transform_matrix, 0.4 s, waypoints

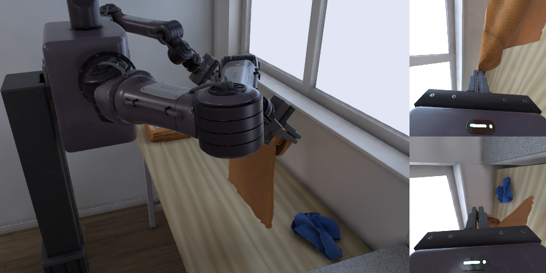R 515 -229 469, 77 -2 -64, -64 1 -77, 5. L 521 238 468, 77 -2 -64, -64 1 -77, 2. Base. Camera -2 -911 892, 32 83 -45, 93 -37 -1
right matrix: -0.024 -0.642 0.767 0.515 -1.000 0.012 -0.021 -0.229 0.004 -0.767 -0.642 0.469; gripper: 0.005
left matrix: -0.025 -0.638 0.769 0.521 -1.000 0.014 -0.021 0.238 0.002 -0.770 -0.639 0.468; gripper: 0.002
base: 0.000 0.000 0.000

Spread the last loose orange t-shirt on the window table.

right matrix: -0.024 -0.641 0.767 0.515 -1.000 0.012 -0.021 -0.229 0.004 -0.767 -0.641 0.469; gripper: 0.006
left matrix: -0.025 -0.637 0.770 0.521 -1.000 0.014 -0.021 0.238 0.002 -0.770 -0.638 0.469; gripper: 0.000
base: 0.000 0.001 0.000
